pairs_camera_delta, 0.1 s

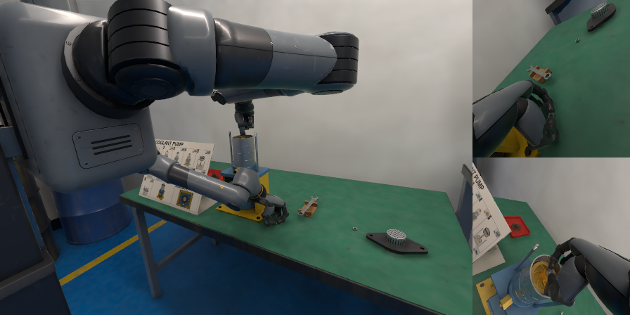R 28 -84 850, 9 96 26, 16 -28 95, 0, tips 17 35 107, 25 59 108, 6 45 64, -14 42 57. L 141 240 797, 8 96 28, -84 21 -49, 2, tips 18 -32 107, 25 -56 109, 6 -45 63, -14 -42 57. Base. Camera 456, -8 -96 -27

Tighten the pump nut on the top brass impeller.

R: position x=+2 y=+2 z=+0 rotation rx=+2.5 ry=+27.4 rz=+7.3 thumb thumb_x=+1 thumb_y=+7 thumb_z=-3 index index_x=+0 index_y=-6 index_z=-3 middle middle_x=+0 middle_y=+0 middle_z=+0 ring ring_x=+0 ring_y=+0 ring_z=+0 | L: position x=+0 y=+1 z=+1 rotation rx=+0.0 ry=+0.0 rz=+0.1 grip=-2 thumb thumb_x=+1 thumb_y=-7 thumb_z=-2 index index_x=-1 index_y=+7 index_z=-4 middle middle_x=+0 middle_y=+0 middle_z=+0 ring ring_x=+0 ring_y=+1 ring_z=+0 | base forward=+0 left=+0 turn_left=+0.0
